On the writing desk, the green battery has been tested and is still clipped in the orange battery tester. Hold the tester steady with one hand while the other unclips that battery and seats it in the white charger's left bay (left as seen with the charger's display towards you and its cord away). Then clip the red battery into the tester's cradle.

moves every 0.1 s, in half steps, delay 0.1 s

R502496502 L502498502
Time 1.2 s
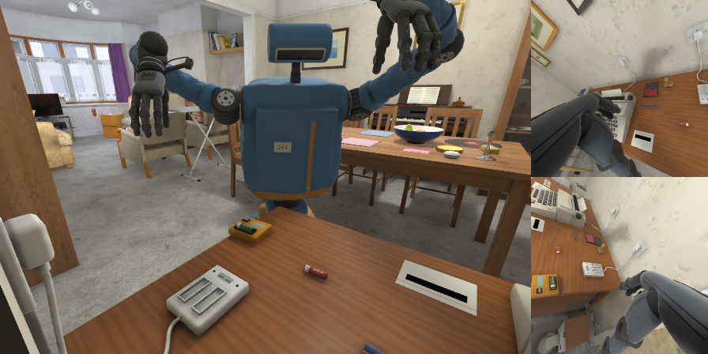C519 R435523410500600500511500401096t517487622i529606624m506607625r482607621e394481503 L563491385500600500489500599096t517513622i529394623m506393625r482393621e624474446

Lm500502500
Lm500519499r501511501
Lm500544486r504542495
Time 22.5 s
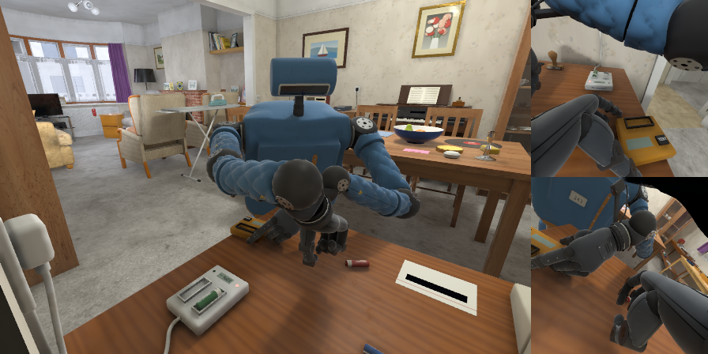C519 R527582356500600500569500572006t517530608i525562609m506544575r487540566e476546400 L500588392442573536548495588066t517511623i528401626m506456568r487459560e605584426

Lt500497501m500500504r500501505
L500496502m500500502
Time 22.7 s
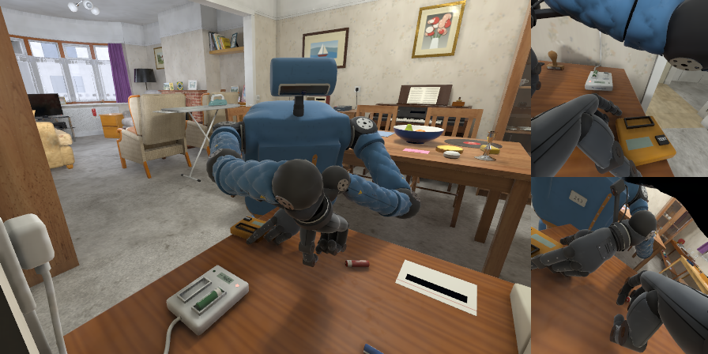C519 R527582356500600500569500572006t517530608i525562609m506544575r487540566e476546400 L500588392441573536548495588066t517511622i528400625m506456573r487459563e605584426

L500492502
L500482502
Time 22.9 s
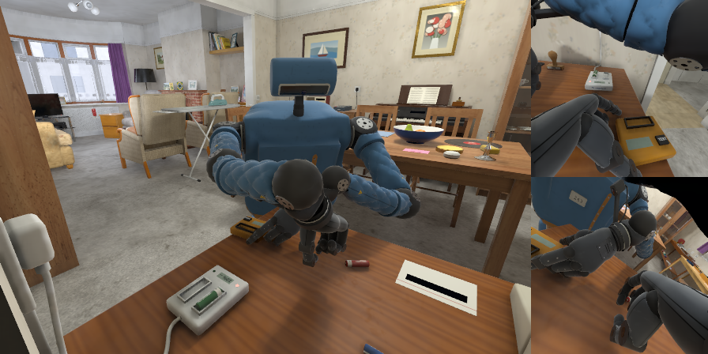C519 R527582356500600500569500572006t517530608i525562609m506544575r487540566e476546400 L500588392442573536548495588065t517509623i529399625m506457574r487460566e605584426

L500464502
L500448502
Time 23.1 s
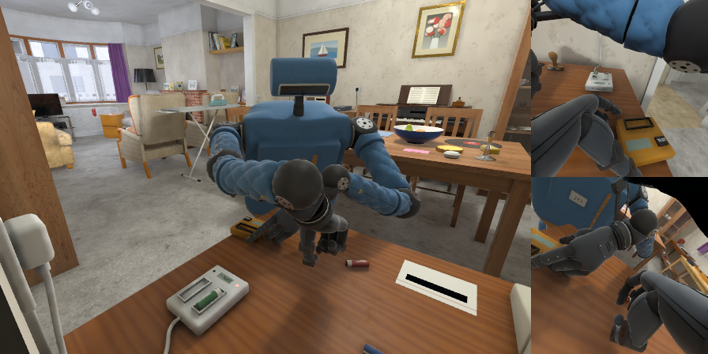C519 R527582356500600500569500572006t517530608i525562609m506544575r487540566e476546400 L500587392441573536548495588064t517509623i529399625m506457574r487460566e605583426

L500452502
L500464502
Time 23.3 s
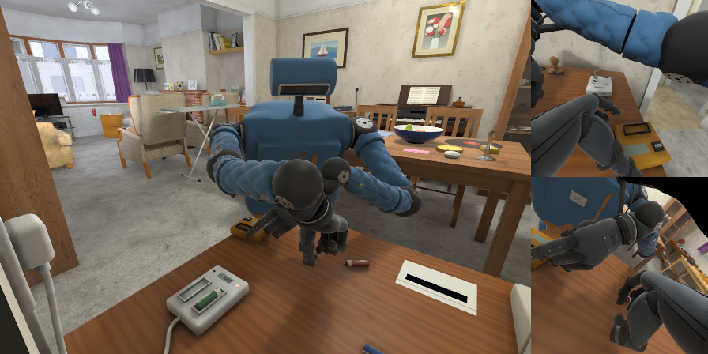C519 R527582356500600500569500572006t517530608i525562609m506544575r487540566e476546400 L500583392441573536548495588064t517508623i529399625m506457574r487460566e605581424

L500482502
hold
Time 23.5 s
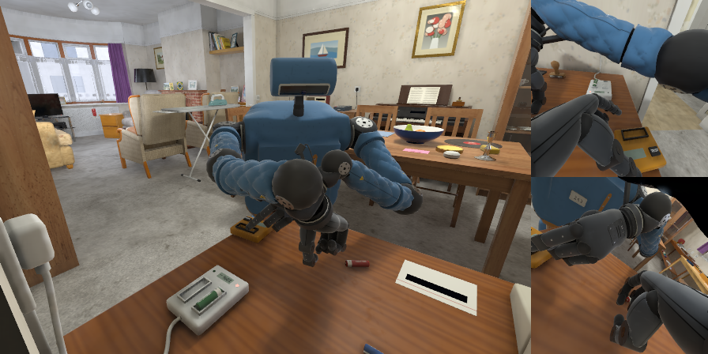C519 R527581356500600500569500572006t517530608i525562609m506544575r487540566e476546400 L500578392442573536548495588064t517508623i529399625m506457574r487460566e604579423

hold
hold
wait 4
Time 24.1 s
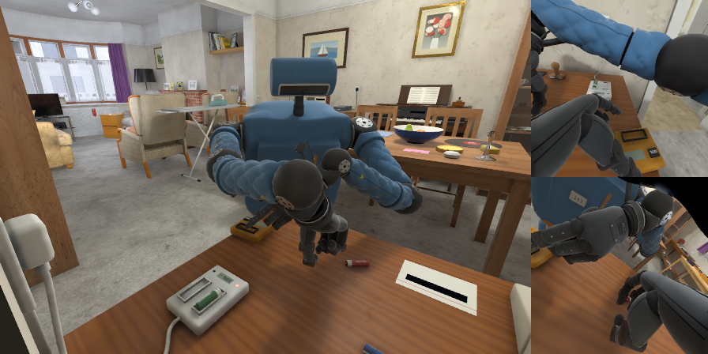C519 R527582356500600500569500572006t517530608i525562609m506544575r487540566e476546400 L500577392441573536548495588064t517508623i529399625m506457574r487460566e604578423

R490486502500504500500 Lt500493500i500506500
R480472499500510500500 Lt500488499i499512499
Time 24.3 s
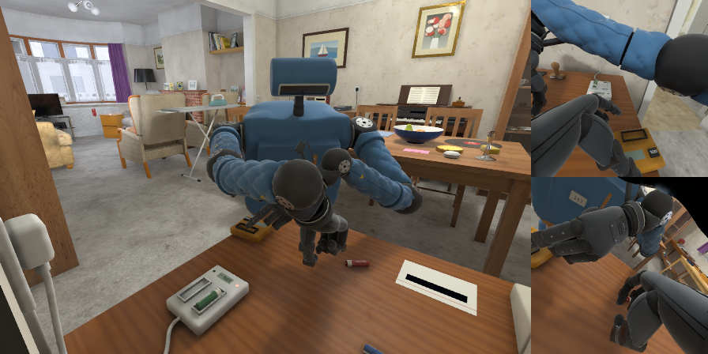C519 R527581356500600501570500572006t517530608i525562609m506544575r487540566e476546400 L500577392441573536548495588064t517508623i528399625m506457574r487460566e604578423

R462452494500520500500e462480496 Lt500487496i499512497
R446438490500528500500e440470499 L500496502t500488491i499511491
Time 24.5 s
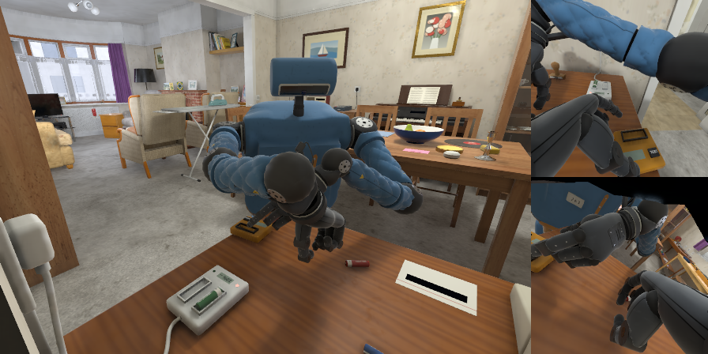C519 R524578356500600501573500568006t517530608i525562609m506544575r487540566e474545400 L500577392441573536548495588051t517500623i528409625m506457574r487460566e604578423

R430436495500532500500e422476500 L498492502t500488485i499512485
R422442502500534500500 L500488502t500489487i499511487
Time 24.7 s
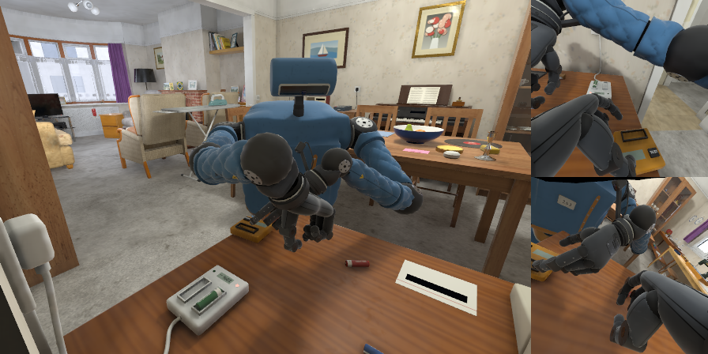C519 R517570354499600500581500559006t517530608i525562609m506544575r487540566e466542400 L500577392441573536548495588039t517492618i527416619m506457574r487460566e604578423

R413452512500534500500 L502484502500500498500t500490492i499510492
R409464522500534500500 L504480500498498496500t500490498i499510498
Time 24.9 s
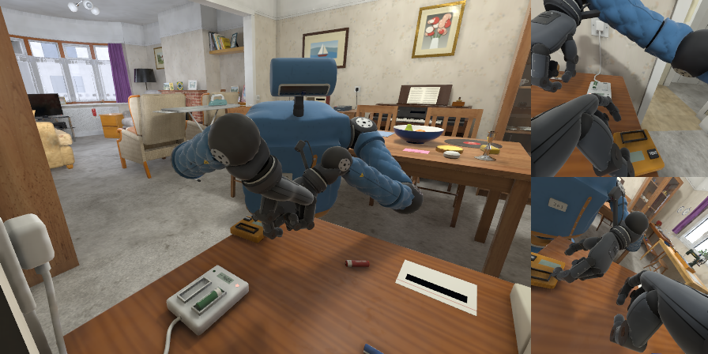C519 R508565354499600500588500547006t517530608i525562609m506544575r487540566e455541401 L500576392442573536548495588028t517485609i527424610m506457574r487460566e604578422

R405476528500534500500 L512474495496494492500t500488500i499512500
R404484532500534500500e398512539 L527472487497490488500t500490500i499507500
